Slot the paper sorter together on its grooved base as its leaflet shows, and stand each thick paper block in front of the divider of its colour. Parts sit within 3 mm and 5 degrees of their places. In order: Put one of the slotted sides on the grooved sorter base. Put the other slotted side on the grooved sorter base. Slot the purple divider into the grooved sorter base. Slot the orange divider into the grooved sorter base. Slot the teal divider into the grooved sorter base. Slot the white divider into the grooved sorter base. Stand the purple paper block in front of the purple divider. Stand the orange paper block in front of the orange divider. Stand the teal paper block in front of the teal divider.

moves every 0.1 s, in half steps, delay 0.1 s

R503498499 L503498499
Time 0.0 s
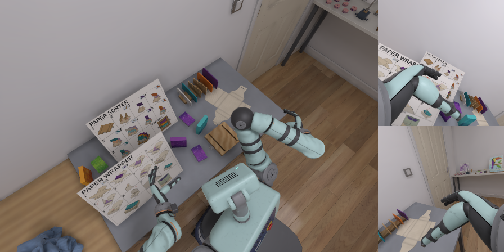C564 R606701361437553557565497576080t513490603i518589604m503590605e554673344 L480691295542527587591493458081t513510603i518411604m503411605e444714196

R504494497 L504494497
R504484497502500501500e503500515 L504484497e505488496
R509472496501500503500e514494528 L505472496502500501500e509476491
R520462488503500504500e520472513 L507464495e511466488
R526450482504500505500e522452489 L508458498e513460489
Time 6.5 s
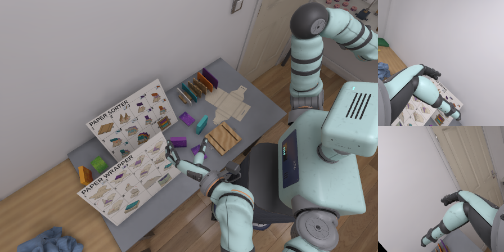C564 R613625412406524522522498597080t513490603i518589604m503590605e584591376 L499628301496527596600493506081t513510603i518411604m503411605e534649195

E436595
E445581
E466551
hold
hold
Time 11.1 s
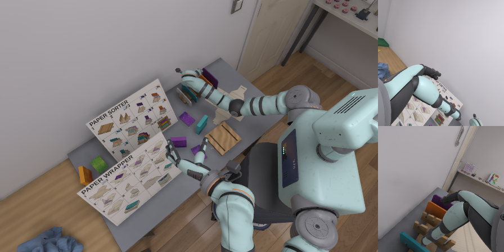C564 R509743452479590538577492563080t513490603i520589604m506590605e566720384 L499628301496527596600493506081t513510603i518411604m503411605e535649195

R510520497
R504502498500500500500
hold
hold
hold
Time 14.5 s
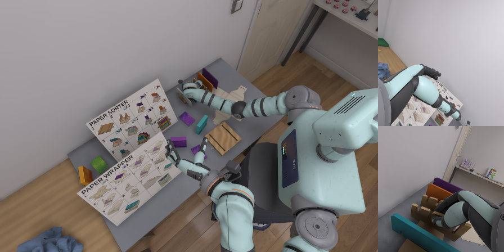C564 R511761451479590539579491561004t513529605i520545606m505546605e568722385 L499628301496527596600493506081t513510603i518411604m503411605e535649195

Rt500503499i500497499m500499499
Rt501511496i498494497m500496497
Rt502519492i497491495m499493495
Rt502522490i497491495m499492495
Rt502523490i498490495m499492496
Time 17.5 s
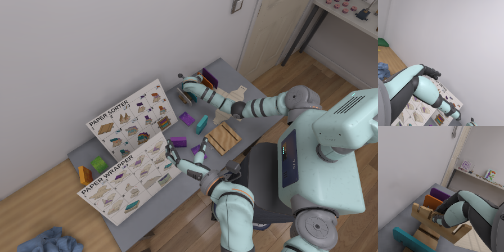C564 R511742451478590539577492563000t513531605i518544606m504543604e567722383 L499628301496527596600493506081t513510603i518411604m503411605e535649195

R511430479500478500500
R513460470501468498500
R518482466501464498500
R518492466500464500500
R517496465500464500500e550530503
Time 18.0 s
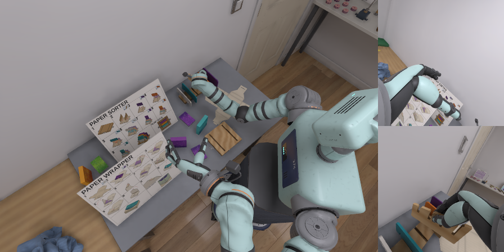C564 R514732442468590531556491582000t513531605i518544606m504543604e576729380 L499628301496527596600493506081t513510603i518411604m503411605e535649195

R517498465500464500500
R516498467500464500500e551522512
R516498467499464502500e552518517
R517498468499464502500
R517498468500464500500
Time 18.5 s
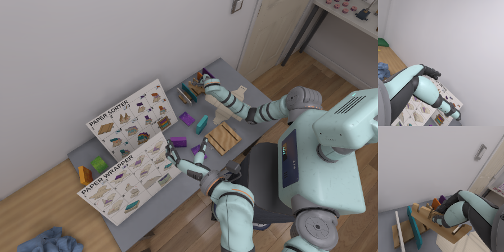C564 R518732432459589519525491597000t513531605i518544606m504543604e591735383 L499628301496527596600493506081t513510603i518411604m503411605e535649195

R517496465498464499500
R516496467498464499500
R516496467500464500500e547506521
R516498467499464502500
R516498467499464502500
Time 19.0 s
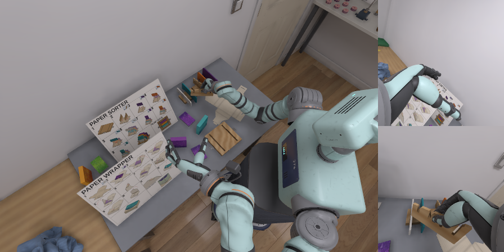C564 R521732422456590504490491599000t513531605i518544606m504543604e604738386 L499628301496527596600493506081t513510603i518411604m503411605e534649195

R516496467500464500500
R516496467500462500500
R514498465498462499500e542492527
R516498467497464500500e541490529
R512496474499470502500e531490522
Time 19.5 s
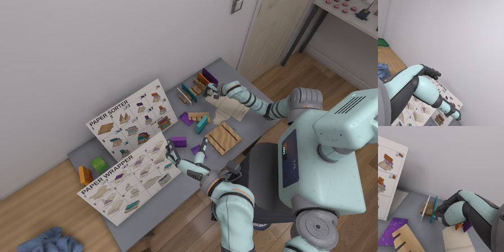C564 R525732412457590488456491589000t514537603i518542605m504538602e616736392 L499628301496527596600493506081t513510603i518411604m503411605e534649195

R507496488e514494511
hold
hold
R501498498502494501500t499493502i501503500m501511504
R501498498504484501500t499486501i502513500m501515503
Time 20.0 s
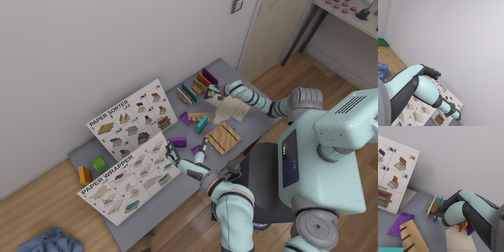C564 R525732410458589485449490585000t514536603i518543606m504540602e619735394 L499628301496527596600493506081t513510603i518411604m503411605e534649195

R501498498507476500500t499481501i502518500m501518502
R498498499509470502500t499480501i501519501m501519501
R498500499508466503500t500480500i501520500m500520500
R498500499508464503500t500481500i500518499m500520500
R497500498510464503500t500483500i500517499m500518500
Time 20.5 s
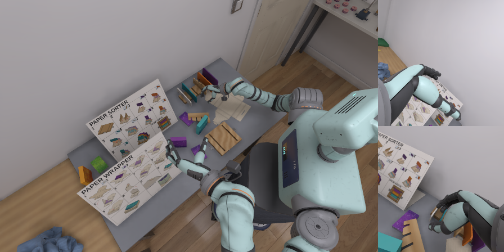C564 R525732409462590480427484566048t513509605i520570606m505569605e625730402 L500628301496527596600493506081t513510603i518411604m503411605e534649195

R498500496510464503500
R498498496510464503500
R497498498509466502500
R498500496509466502500
R498500496510464503500
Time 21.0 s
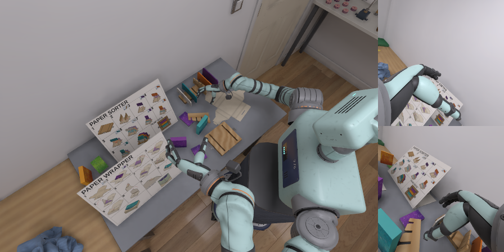C564 R524733408468592477410477536070t512498605i520580605m505581605e629722411 L499628301496527596600493506081t513510603i518411604m503411605e534649195

R500500497509464502500
R498498496509464502500
R498498496510464503500
R498500496510464503500
R498500496509464502500e483484515
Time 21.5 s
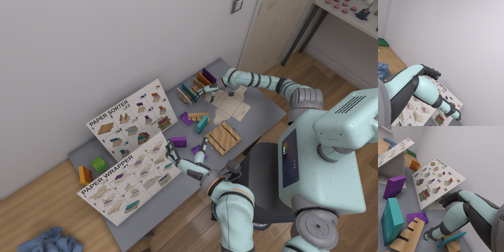C564 R523734408474594476403474501070t512498605i520580605m505581605e628714419 L499628301496527596600493506081t513510603i518411604m503411605e534649195

R498500496509464502500
R498500496510464503500
R496500495510466503500
R496500495509466502500
R498498496509464502500
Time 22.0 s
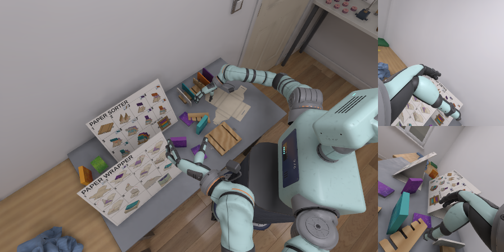C564 R522735407481595477410474466070t512498605i520580605m505581605e622711422 L499628301496527596600493506081t513510603i518411604m503411605e534649195

R498500496510464503500
R498502496510464503500
R498500496509464502500
R499500494510466500500
R498500493512466501500
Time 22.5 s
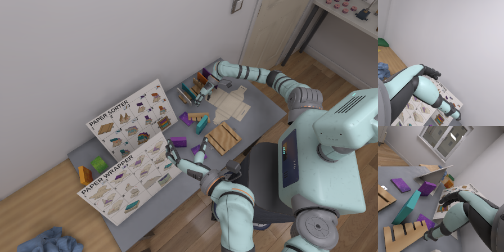C564 R521736406487597480427477435070t512498605i520580605m505581605e613708424 L499628301496527596600493506081t513510603i518411604m503411605e534649195

R496502495510464503500
R498502496509464502500
R499502494509466502500
R498502493510466503500
R498502493512464501500e459496494
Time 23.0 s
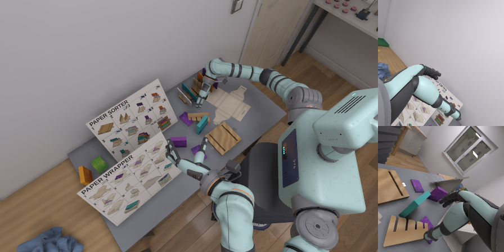C564 R520737405491599486454483413070t512498605i520580605m505581605e604706425 L499628301496527596600493506081t513510603i518411604m503411605e534649195

R498502496512464501500
R498504496510466503500
R499506494509466502500
R499506494509464502500
R498508493510464503500
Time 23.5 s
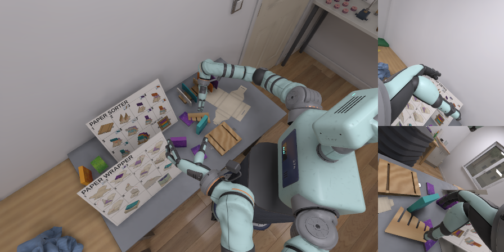C564 R519740404493599492487491401070t512498605i520580605m505581605e594704424 L499628301496527596600493506081t513510603i518411604m503411605e534649195

R498510493510468503500
R501510496509474502500
R501510496506482499500
R500508497504488501500
R501506498504492501500
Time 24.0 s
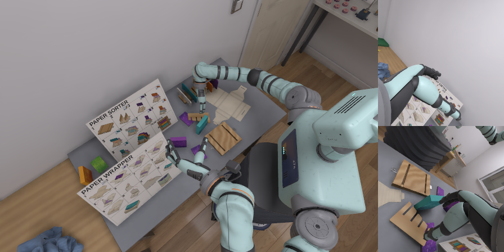C564 R518743403493600497509498400070t512498605i520580605m505581605e588703422 L499628301496527596600493506081t513510603i518411604m503411605e535649195

R503504500502494501500
R503504500
hold
R501498498
hold
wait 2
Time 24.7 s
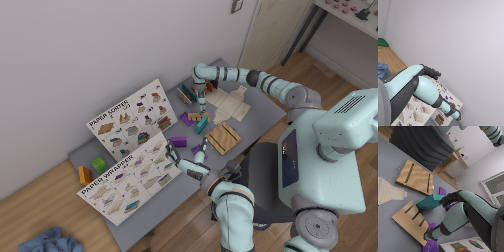C564 R518745404493600498512499401070t512498605i520580605m505581605e588704421 L499628301496527596600493506081t513510603i518411604m503411605e535649195

hold
hold
R502498497
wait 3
R502514504494502501500
R502532507489502501500
R502544507490502500500
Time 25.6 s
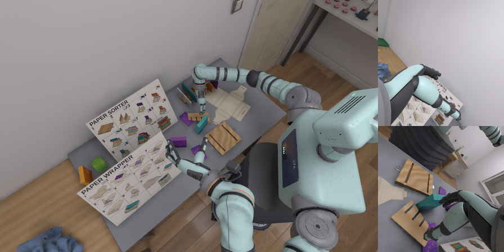C564 R518748404492600495511496401070t512498605i520580605m505581605e588706420 L499628301496527596600493506081t513510603i518411604m503411605e535649195

R500552503493502500500
R500554497
R499554492499500502500
R497550490
R498544493
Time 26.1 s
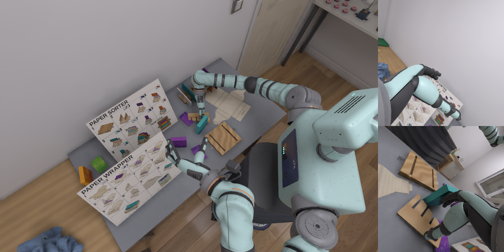C564 R518763403492599489510490401070t512498605i520580605m505581605e585712414 L499628301496527596600493506081t513510603i518411604m503411605e534649195

R499534494
R501526496
R500516497
R500510497
R501506498
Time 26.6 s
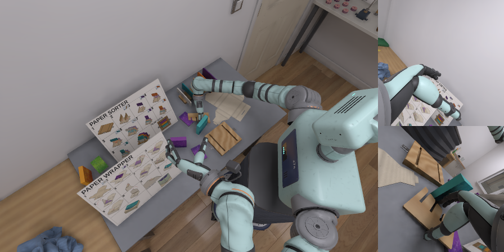C564 R517771403492599490510490401070t512498605i520580605m505581605e583714411 L499628301496527596600493506081t513510603i518411604m503411605e535649195

R501504498
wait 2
R503498500
hold
Rt500502500i500497500m500497500
Rt500504500i500494500m500495500
Rm500495500
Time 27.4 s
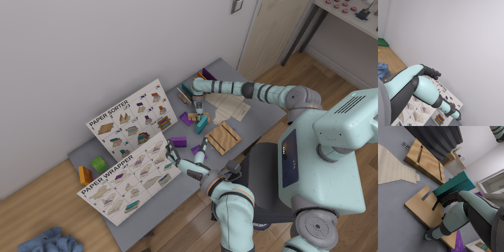C564 R517773402492599490510491401068t512498605i520579605m505579605e582715410 L499628301496527596600493506081t513510603i518411604m503411605e535649195

Rt500504500i500495500m500495500
Rt500504500
Rt501500500i500499500m500499500
Rt501507501i500496501m500498500
Rt501515500i499492500m500494499
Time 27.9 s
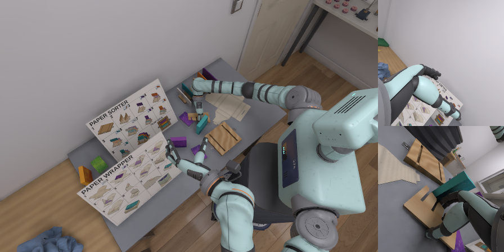C564 R517773402492599490510491401059t512502605i520574605m505573605e582715410 L499628301496527596600493506081t513510603i518411604m503411605e535649195

Rt501521500i499489500m500491499
Rt501519499m500493499
Rt501520499i499488499m500492499
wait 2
R500490503
R501482506
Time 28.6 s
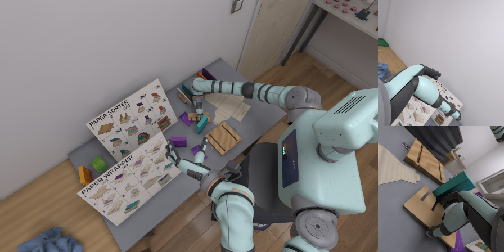C564 R517772403492599490510491401056t512503605i520573605m505571605e582714410 L499628301496527596600493506081t513510603i518411604m503411605e535649195

R501476506
R502470507
R502458507
R502446504
R502438504
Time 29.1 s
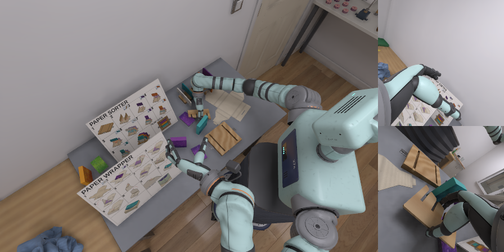C564 R517763405492599490510491401056t512503605i520573605m505571605e584711414 L499628301496527596600493506081t513510603i518411604m503411605e535649195

R502436504
R499434504
R499436504
R500446503
R503458502
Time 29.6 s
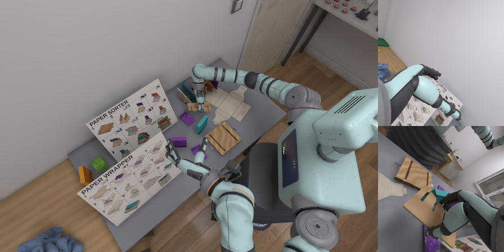C564 R516746406492599490510491401056t512503605i520573605m505571605e586704420 L499628301496527596600493506081t513510603i518411604m503411605e535649195

R503470500
R501478498
R500486500
R502490501
R503492500
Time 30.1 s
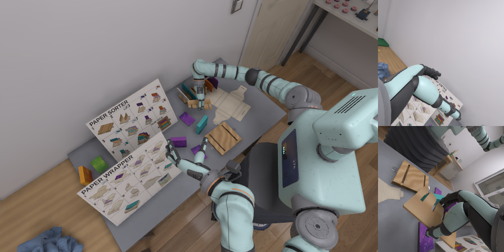C564 R516742406492599490510491401056t512503605i520573605m505571605e586702422 L499628301496527596600493506081t513510603i518411604m503411605e535649195

hold
hold
Rt503520499
hold
Li501500500m501500500
Li502500500
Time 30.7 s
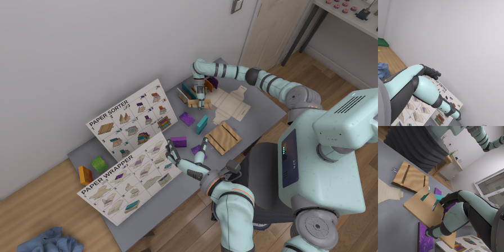C564 R516741406492599490510491401056t513503605i520573605m505571605e586702422 L499628301496527596600493506081t513510603i518411604m504411605e535649195

Lm502500500
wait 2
Rt500520498
hold
R502496497 L503500500498500499500t500498501i500505501m500503500
R507496485496502499500t501519499m500494499 L505512504495498494500t500492501i500511501m500508500
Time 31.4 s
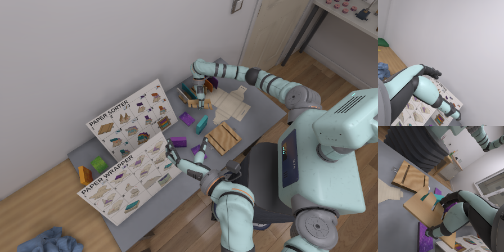C564 R516741406492599490510491401056t512503605i520573605m505571605e586702422 L499628301496527596600493506081t513510603i520412605m505411605e534649195

R512494469491504498500t501515500i500491500m500495500e512518494 L508530509489496484500t500488501i500514501m500512500
R516490452486508499500t501512500i500493500m500497500 L509550517482494474500t500488501i500512500m500512500
R521490440481510498500t501509500i500494500m500498500 L510566523478494466500i500511500m500512500
R524490435478510499500 L513576525475492461500t500494499i500511500m500512500
R524490433476512499500 L512580527473492459500t500497498i500511500m500512500
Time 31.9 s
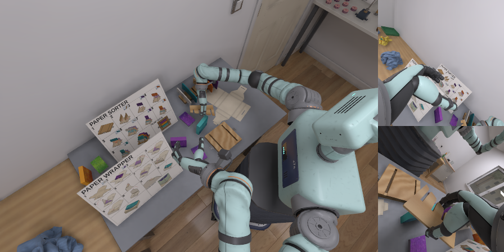C564 R520739392491597477503477403057t512503604i521574605m506572605e592708421 L502644306500544590594469515053t513496605i520431606m505429605e530645202

R525490431476512499500t501510500i499493500 L512580527472492458500t500494499i500505500m500512500
R525490431477510497500 L512580527472492458500t500490500i500505500m500505500
R525488431477510497500 L512580527472492461500t500489500m500504500
R523490430476512499500 L511580529472492461500t500497500
R523490430476512499500 L511582529473492459500t501487498i500509498m500509498
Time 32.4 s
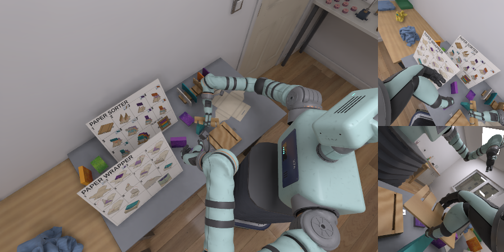C564 R526737373488590457492456411057t512503604i520574605m506572605e602718416 L505668314515564575575443534033t513485605i520440606m505439605e522644218

R526490429477510497500e531542463 L511582526473490459500t500497500i500501500m500501500
R525490431478510499500 L511580526472490461500t500491499i500504499m500504499
R523490430478512499500 L511582526472492461500t499501501i500496501m500497501
R525490431477512497500 L509582527473492459500
R524490433478510499500 L511582529473492459500
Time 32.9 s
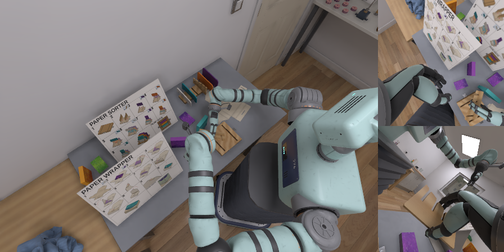C564 R532735353484579441482438423057t512503604i520574605m506572605e611728405 L508692322537573558546432557025t513480605i520441605m505442605e516649237

R520492445483508499500 L514584531475492463500
R517494458486506499500 L518588532476492466500m500499500
R512494471490504500500 L527584533482494474500e498556569
R507494480493504500500 L533574536489496481500
R505496486 L531554529494498491500
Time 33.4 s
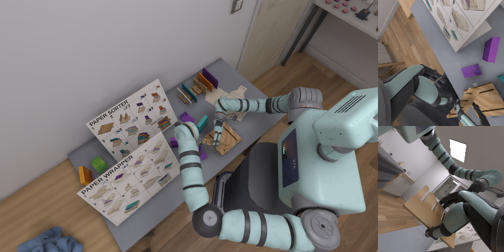C564 R535733342480571433477430432057t512503604i520574605m506572605e616734397 L515716331555570545523435573028t513481605i520440606m505440605e515662257

R504498491497500500500 L527536521
R503498492 L521520511500498500500
L514510505
L508506503
L506504502
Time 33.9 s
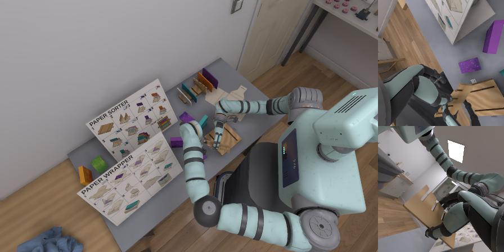C564 R535733341480570432477429433057t512503604i520574605m506572605e616734396 L520723335556570545521436574028t512481605i520440606m505440605e516667260

hold
hold
hold
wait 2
L502494497
L504494495
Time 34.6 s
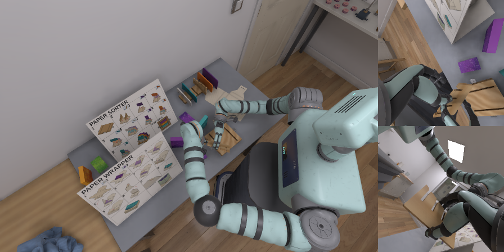C564 R535733341480570432477429433057t512503604i520574605m506572605e616734396 L520723335555570545521436574028t512481605i520440606m505440605e516667260

Rt502509500i499494500
hold
hold
L510512503501498498500
L520526510502496497500
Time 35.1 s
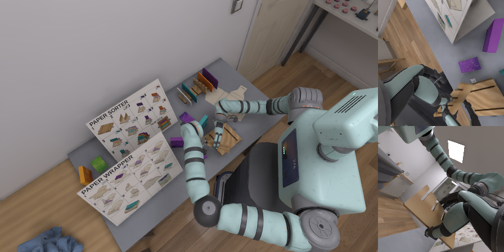C564 R535733341480570432477429433057t513502604i520574605m506572605e616734396 L521724335556569546520435574028t513481605i520440606m505440605e516668260

Rt500508500 L523528515
Rm499499500 L523524515
Rt500507501i500495500 L519518512
L512510507
Rm500499500 L509506504
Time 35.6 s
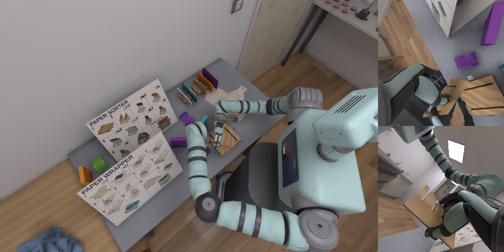C564 R535733341480570432477429433058t513502605i520574605m505572605e616734396 L526730339556569547519435573028t512481605i520440606m505440605e517673264

Rt500512500i500493500m500497499 L506504502
Rt501518499i499490500m500494499
Rt501521499i499489500m500493499
Ri499488500m500492499
hold
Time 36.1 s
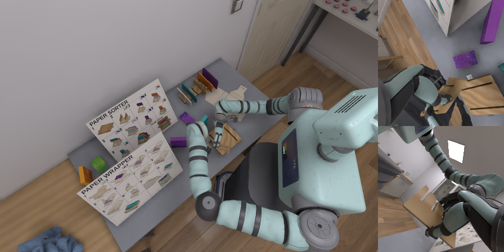C564 R535733341480570432477429433056t513504605i520574605m505571605e616734396 L526731340556569547519435573028t512481605i520440606m505440605e517674264

Rt501519499m500493499 Lt500495500i500504500m500503500
Lt500493500i500506500m500505500
Li500506500m500505500
Lt500494500i500506500m500505500
Lt500494500i500506500m500505500
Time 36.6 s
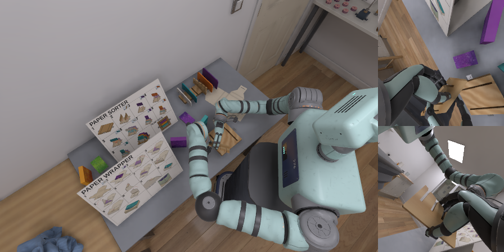C564 R535733341480570432477429433056t512503605i521573605m505571605e616734396 L526731340556569547519435573015t513474605i520447606m505445605e517674264

Lt500494500i500506500m500505500
Lt500494500i500507500m500505500
Lt500494500i500507500m500505500
Lt500496499i500506499m500506499
Lt500499499i500502499m500506500
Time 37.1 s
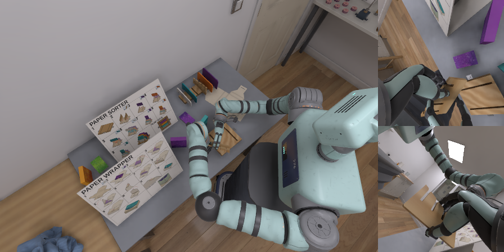C564 R535733341480570432477429433056t512503605i521573605m505571605e616734396 L526731340556569547519435573003t513469606i520454607m506452606e517674264

Lt501491497i499506498m500502499
Lt502481494i498508497m499504497
Lt503473489i497512495m499508494
Lt503472488i496514494m499510494
Lt503474488
